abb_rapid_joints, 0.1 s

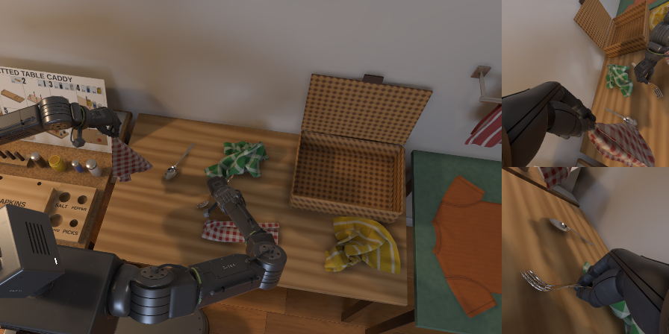R joints 39 53 -75 88 51 -19 10, 517 -223 52, 11 7 -99, 81 57 13, 0, tips 11 36 103, 19 41 105, 3 42 105, -10 38 102, -23 41 91. L joints 84 40 -75 110 74 -68 25, 515 50 382, 1 0 -100, -71 71 0, 0, tips 12 -37 105, 18 -44 106, 3 -43 106, -10 -38 102, -23 -40 92. Torso joints 834. Base. Camera -51 -435 1420, 45 6 -89, 15 -99 1
T_ROB_R: MoveAbsJ [39.2,52.9,-74.6,88.3,50.8,-19.3,10.2], vmax, fine, tool0;
T_ROB_R: g_MoveTo 0.0;
T_ROB_R: Set_thumb [11.5,36.5,103.4];
T_ROB_R: Set_index [18.7,41.1,105.1];
T_ROB_R: Set_middle [2.9,42.2,104.7];
T_ROB_R: Set_ring [-10.4,38.5,101.6];
T_ROB_R: Set_little [-22.6,40.6,91.5];
T_ROB_L: MoveAbsJ [84.2,39.7,-74.5,109.6,73.9,-68.5,25.4], vmax, fine, tool0;
T_ROB_L: g_MoveTo 0.0;
T_ROB_L: Set_thumb [11.5,-36.6,104.7];
T_ROB_L: Set_index [18.3,-44.2,106.1];
T_ROB_L: Set_middle [3.0,-43.1,106.2];
T_ROB_L: Set_ring [-10.4,-38.3,102.4];
T_ROB_L: Set_little [-22.8,-40.0,91.7];
Set_torso [834.0];
Set_base [0.0,0.0,0.0];

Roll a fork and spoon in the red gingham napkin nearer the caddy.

T_ROB_R: MoveAbsJ [29.4,50.9,-61.4,88.6,33.6,-23.9,26.0], vmax, fine, tool0;
T_ROB_R: Set_thumb [14.4,46.5,98.8];
T_ROB_R: Set_index [16.7,32.6,101.6];
T_ROB_R: Set_middle [3.1,40.5,103.8];
T_ROB_R: Set_ring [-10.3,38.4,101.7];
T_ROB_R: Set_little [-22.4,40.3,91.4];
T_ROB_L: Set_thumb [17.2,-71.7,83.5];
T_ROB_L: Set_index [15.4,-21.5,94.9];
T_ROB_L: Set_middle [4.0,-31.5,99.8];
T_ROB_L: Set_ring [-10.4,-38.9,102.4];
T_ROB_L: Set_little [-23.2,-40.2,91.7];
Set_base [-0.1,-0.1,0.0];
